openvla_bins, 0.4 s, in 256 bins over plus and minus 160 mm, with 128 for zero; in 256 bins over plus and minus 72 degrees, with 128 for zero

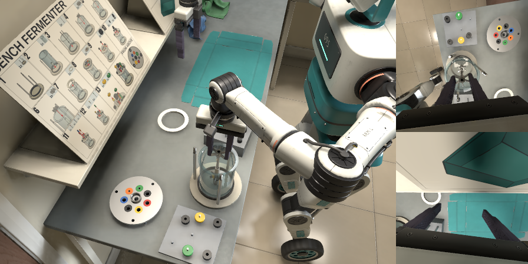R -33 -330 1226, -1 64 77, 41 -70 58, 128. L 61 60 958, -1 63 78, -96 -22 17, 40. Base. Camera 973, 0 -63 -77

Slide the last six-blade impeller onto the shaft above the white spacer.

128 128 128 128 128 128 255 128 151 155 128 128 128 61 128 128 128
